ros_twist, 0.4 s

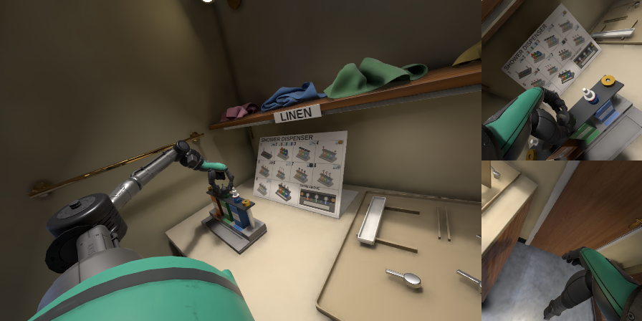R 448 -217 94, 0 0 -100, 100 1 0, 96, tips 15 -12 123, 21 106 124, 4 106 125, -13 107 122, -28 104 102. L 307 736 163, 1 0 -100, -100 -5 -1, 26, tips 16 -26 125, 24 -67 126, 6 -67 125, -10 -43 56, -22 -42 51. Base. Head 67 9. Camera 175 86 440, 32 91 -27, 88 -39 -27

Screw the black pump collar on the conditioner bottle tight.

right_twist: {linear: {x: 0.000, y: 0.000, z: 0.000}, angular: {x: 0.00, y: 0.00, z: 0.00}}
right_gripper: {position: 0.096}
right_thumb: {thumb_x: 0.000, thumb_y: 0.000, thumb_z: 0.000}
right_index: {index_x: 0.000, index_y: 0.000, index_z: 0.000}
right_middle: {middle_x: 0.000, middle_y: 0.000, middle_z: 0.000}
right_ring: {ring_x: 0.000, ring_y: 0.000, ring_z: 0.000}
right_little: {little_x: 0.000, little_y: 0.000, little_z: 0.000}
left_twist: {linear: {x: 0.002, y: 0.000, z: 0.000}, angular: {x: 0.02, y: -0.02, z: -1.02}}
left_gripper: {position: 0.025}
left_thumb: {thumb_x: 0.002, thumb_y: 0.048, thumb_z: 0.012}
left_index: {index_x: 0.002, index_y: -0.023, index_z: 0.006}
left_middle: {middle_x: 0.002, middle_y: -0.017, middle_z: 0.007}
left_ring: {ring_x: 0.000, ring_y: 0.000, ring_z: 0.000}
left_little: {little_x: 0.000, little_y: 0.000, little_z: 0.000}
cmd_vel: {linear: {x: 0.000, y: 0.000}, angular: {z: 0.000}}
head: {pan: 0.00, tilt: 0.00}
